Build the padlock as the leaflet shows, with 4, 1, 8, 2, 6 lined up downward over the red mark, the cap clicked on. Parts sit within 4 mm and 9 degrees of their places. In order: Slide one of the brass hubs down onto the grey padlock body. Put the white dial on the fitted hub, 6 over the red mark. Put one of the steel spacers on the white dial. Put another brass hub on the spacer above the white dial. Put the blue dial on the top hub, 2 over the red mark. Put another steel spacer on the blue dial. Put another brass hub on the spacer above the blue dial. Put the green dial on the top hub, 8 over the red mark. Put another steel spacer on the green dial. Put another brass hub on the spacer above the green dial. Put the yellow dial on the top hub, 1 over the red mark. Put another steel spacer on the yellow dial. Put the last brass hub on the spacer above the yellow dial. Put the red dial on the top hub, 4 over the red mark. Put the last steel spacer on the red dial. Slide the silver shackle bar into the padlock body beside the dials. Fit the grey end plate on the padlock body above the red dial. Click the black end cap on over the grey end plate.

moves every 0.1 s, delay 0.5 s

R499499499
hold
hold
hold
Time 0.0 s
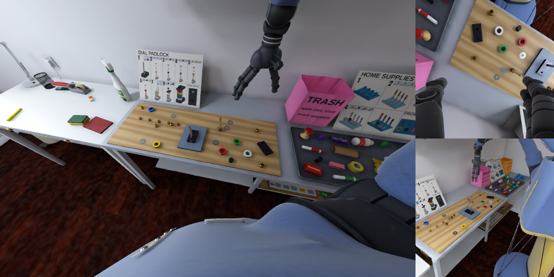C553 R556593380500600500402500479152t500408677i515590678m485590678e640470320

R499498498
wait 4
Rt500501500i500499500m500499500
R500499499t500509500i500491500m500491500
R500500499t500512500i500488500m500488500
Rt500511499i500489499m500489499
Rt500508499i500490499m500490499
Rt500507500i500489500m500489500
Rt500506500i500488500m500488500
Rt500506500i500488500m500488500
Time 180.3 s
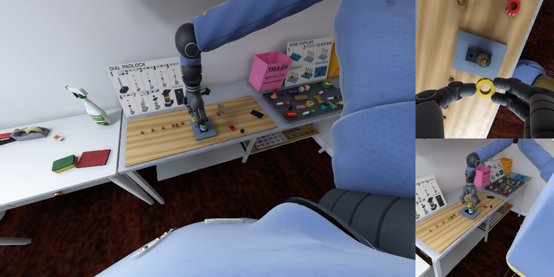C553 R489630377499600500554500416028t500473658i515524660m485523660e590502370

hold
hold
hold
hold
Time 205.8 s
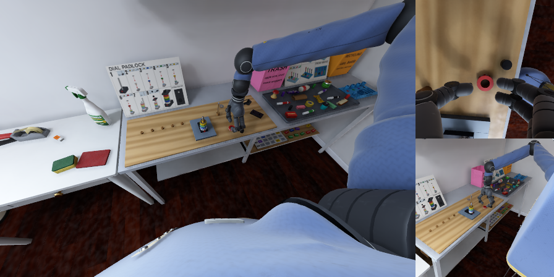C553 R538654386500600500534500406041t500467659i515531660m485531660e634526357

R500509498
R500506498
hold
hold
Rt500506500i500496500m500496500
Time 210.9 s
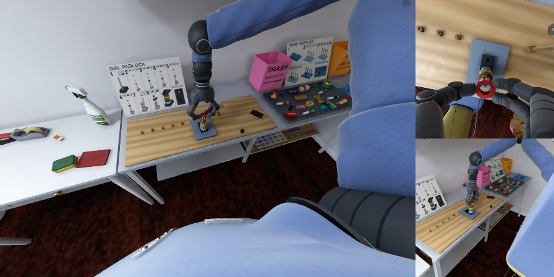C553 R497634381500600500590500543028t500473658i515524660m485524660e596505369

hold
hold
R499498499
hold
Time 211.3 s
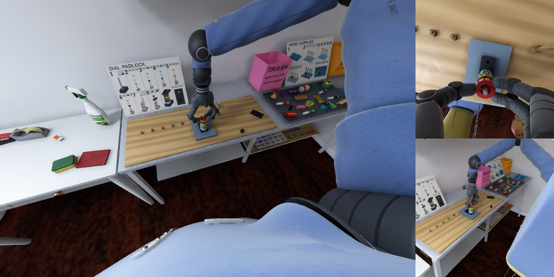C553 R496639382500600500591500542028t500473658i515524660m485524660e595508371

hold
R499502499
R499505499t500502500i500497499
Rt500501500i500499500m500499500
Rt500499500i500501500m500501500
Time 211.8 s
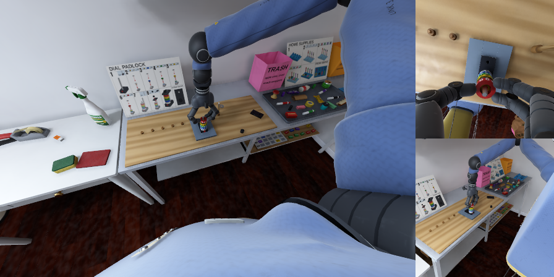C553 R496639382500600500591500542028t500473658i515524660m485524660e595508371

Rt500498499i500502500m500502500
Rt500497500i500504500m500504500
Rt500497500
Rt500498500i500503500m500503500
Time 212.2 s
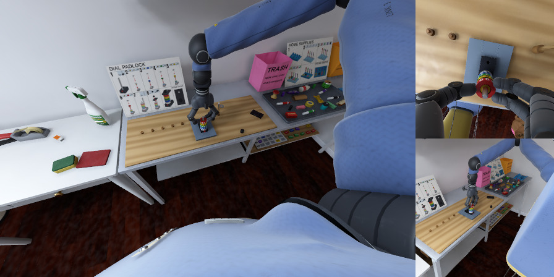C553 R496641382500600500591500542028t500473658i515524660m485524660e594509371

Rt500499500m500502500
hold
hold
hold
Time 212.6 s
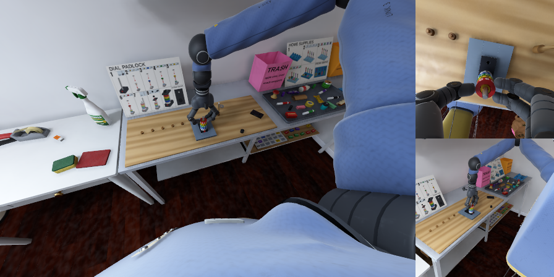C553 R496641382500600500591500542035t500470658i515528660m485527660e594509371

hold
R499491499
R499481499t500501500
R500471499t500503500i500498500m500498500
R502467502m500497500
R507473514i500499500m500499500e509486491
R513484526t500503499i500498499m500498499
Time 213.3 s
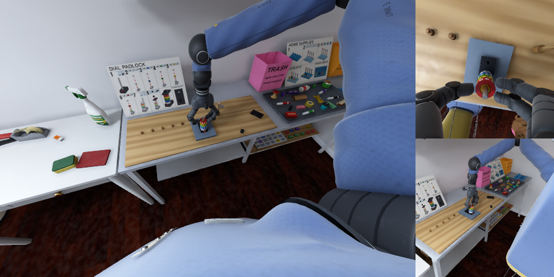C553 R496640382500600500591500542037t500469658i515529660m485529660e595508371

R519493537t500499500i500499500m500499500
R523497543t500501500i500498500m500498500
R525499545t500498501i500501501m500500501
R524500545t500500501i500500501e508504499
